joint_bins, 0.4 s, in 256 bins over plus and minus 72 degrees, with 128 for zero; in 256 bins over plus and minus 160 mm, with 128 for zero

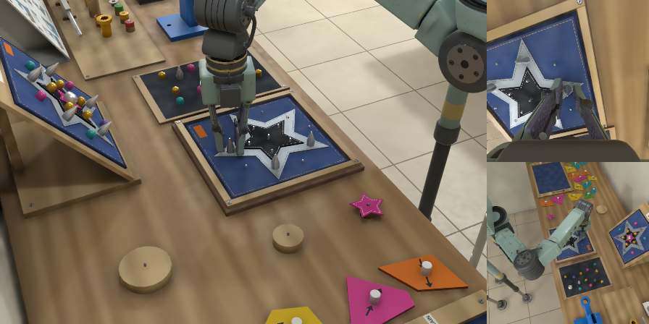R joints 74 110 -83 112 -68 89 148, 653 -107 35, 0 0 -100, 95 -32 0, 19. Torso joints 573. Base. Camera 979 637 681, -32 -69 -65, -90 44 -2

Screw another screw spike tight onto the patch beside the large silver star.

126 119 134 128 122 137 41 39 128 128 128 128
